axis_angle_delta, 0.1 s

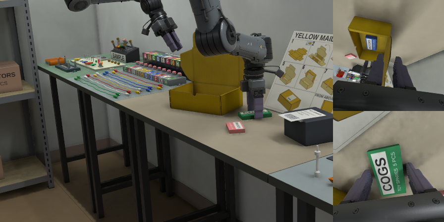R 431 -196 836, 0 0 -100, -64 -77 0, 71. L 497 217 1030, 5 -55 -83, 100 8 0, 23. Base. Camera -969 -1136 1327, 69 67 -27, 68 -73 -7

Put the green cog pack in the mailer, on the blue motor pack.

right position: 0.0 0.0 0.0; gripper: 6.8
left position: 0.0 0.0 0.0
